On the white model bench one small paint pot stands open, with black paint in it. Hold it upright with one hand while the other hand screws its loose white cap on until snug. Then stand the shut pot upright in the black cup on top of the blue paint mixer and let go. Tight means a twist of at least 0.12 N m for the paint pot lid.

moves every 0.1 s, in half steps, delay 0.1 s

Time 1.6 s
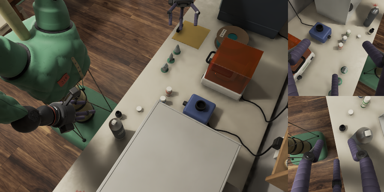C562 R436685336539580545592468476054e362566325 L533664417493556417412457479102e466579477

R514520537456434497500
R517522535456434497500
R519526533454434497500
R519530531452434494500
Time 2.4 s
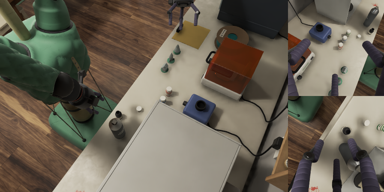C562 R443695347517597517576476561054e378566333 L533664418493556417412457479102e466579477

R532550527448442494500
R536554526447442492500e536562568
R539554522447446490500
R537554520451452490500
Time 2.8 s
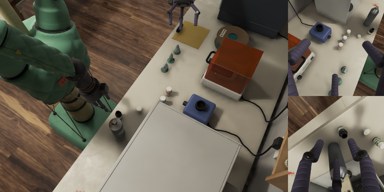C562 R448704352518598495550495587054e386572342 L533664418493556417412457479102e466579477

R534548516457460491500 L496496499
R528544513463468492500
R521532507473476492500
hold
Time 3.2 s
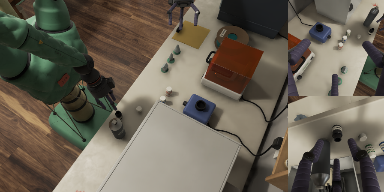C562 R454713355526594477529515594054e390583352 L533664418493556417412457479102e466579477

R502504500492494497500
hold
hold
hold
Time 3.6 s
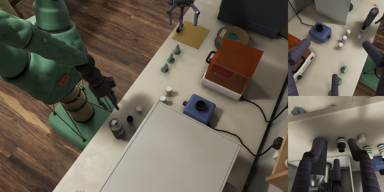C562 R455714355529592473526520595054e391586355 L533664418493556417412457479102e466579477

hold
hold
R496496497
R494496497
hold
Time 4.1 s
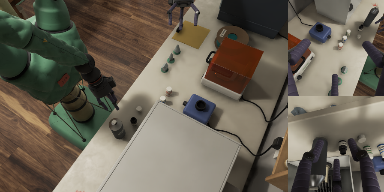C562 R455714355529592473526520595054e391586355 L533664418493556417412457479102e466579477

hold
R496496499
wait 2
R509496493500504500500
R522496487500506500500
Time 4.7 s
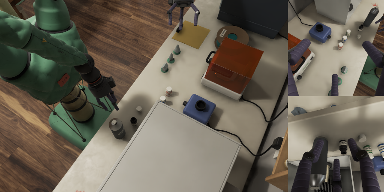C562 R455714355529592473526520595054e390586355 L533664418493556417412457479102e466579477

R546492477500512500500
R564490468498516498500
R575488463498518498500
R577490464498518498500
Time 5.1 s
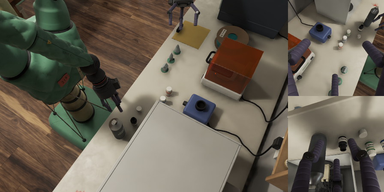C562 R461714352527592471531520593054e395587354 L533664418493556417412457479102e466579477

R564490468498516498500
R548490475500512498500
R527492484500508498500
hold
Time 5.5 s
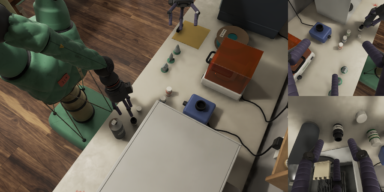C562 R473713347525592468540520589054e402590353 L533664418493556417412457479102e466579477

hold
hold
hold
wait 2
R498496500
